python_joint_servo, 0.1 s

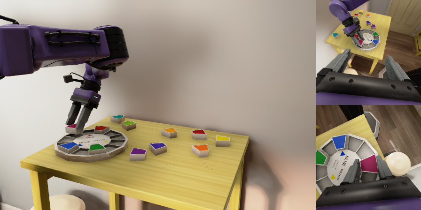R joints 90 32 71 67 90 110 -160, 516 -177 61, -48 24 -85, 45 89 0, 44. L joints 111 58 71 119 127 45 -68, 448 36 250, 4 -83 -56, -100 1 -10, 94. Torso joints 708. Camera -326 -632 382, 95 19 -27, 20 -98 0
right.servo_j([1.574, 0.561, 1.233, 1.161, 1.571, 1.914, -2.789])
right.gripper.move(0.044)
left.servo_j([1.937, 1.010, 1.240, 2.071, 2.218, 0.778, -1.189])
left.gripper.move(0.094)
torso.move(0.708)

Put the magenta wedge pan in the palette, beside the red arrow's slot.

right.servo_j([1.560, 0.555, 1.233, 1.150, 1.572, 1.902, -2.790])
right.gripper.move(0.039)
